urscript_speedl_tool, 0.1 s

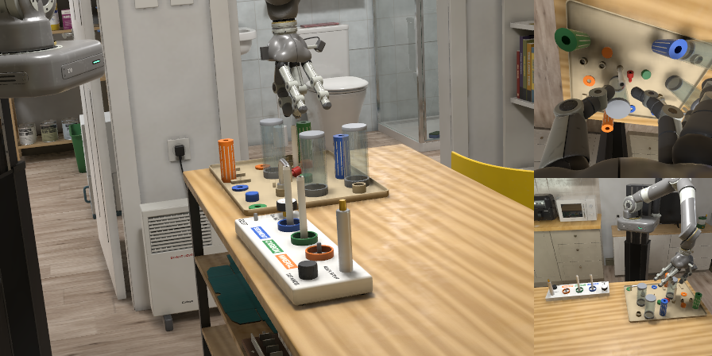R 33 370 2087, 3 100 -6, 40 -7 -91, 27, tips 0 -26 176, 30 124 157, 0 24 178, -30 125 157. Base. Camera 534, -2 25 97, 100 7 0

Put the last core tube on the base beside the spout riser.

speedl(in_tool([0.001, -0.004, 0.046, 0.00, 0.00, 0.00]), a=5)
rq_move(210)
set_thumb([0.000, 0.000, 0.000])
set_index([0.000, 0.000, 0.000])
set_middle([0.000, 0.000, 0.000])
set_ring([0.000, 0.000, 0.000])
set_base([0.000, 0.000, 0.00])
